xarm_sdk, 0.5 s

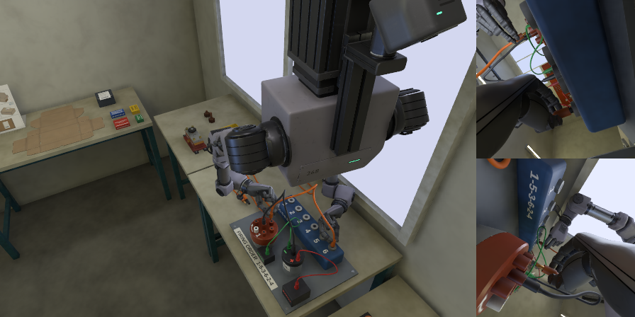R -170 -75 985, 99 -8 -14, 8 100 1, 8, tips 14 35 124, 21 58 125, 5 57 126, -12 43 55, -28 39 51. L 1 109 937, 96 -24 -16, 22 97 -15, 8, tips 11 -35 125, 21 -58 126, 5 -58 126, -12 -43 56, -28 -40 51. Base. Camera 624 -407 1983, -74 20 -64, 31 95 -6
right.set_servo_cartesian([-169.8, -74.5, 984.5, 176.6, 82.2, 171.9])
right.set_gripper_position(69)
right.move_thumb(13.9, 35.1, 123.9)
right.move_index(21.4, 58.4, 125.3)
right.move_middle(5.0, 57.3, 125.6)
right.move_ring(-11.8, 43.1, 55.3)
right.move_little(-27.6, 39.5, 51.2)
left.set_servo_cartesian([1.2, 109.2, 937.1, -137.5, 77.4, -150.8])
left.set_gripper_position(70)
left.move_thumb(10.9, -35.2, 124.8)
left.move_index(21.4, -58.3, 125.8)
left.move_middle(5.0, -57.9, 126.1)
left.move_ring(-11.8, -42.8, 55.6)
left.move_little(-27.8, -40.5, 50.5)
base.move(0.0, 0.0, 0.0)

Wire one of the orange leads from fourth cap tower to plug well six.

right.set_servo_cartesian([-170.4, -74.2, 985.0, 176.1, 82.1, 171.3])
right.set_gripper_position(0)
right.move_thumb(17.3, 56.0, 115.4)
right.move_index(20.5, 47.9, 121.2)
right.move_middle(5.0, 46.3, 120.0)
right.move_ring(-11.6, 42.7, 55.6)
right.move_little(-27.4, 39.5, 51.1)
left.set_servo_cartesian([-0.9, 111.4, 928.1, -140.3, 77.1, -153.5])
left.set_gripper_position(0)
left.move_thumb(22.0, -84.8, 93.9)
left.move_index(19.4, -31.3, 112.8)
left.move_middle(5.0, -31.9, 110.2)
left.move_ring(-11.6, -42.4, 55.9)
left.move_little(-27.6, -40.6, 50.5)
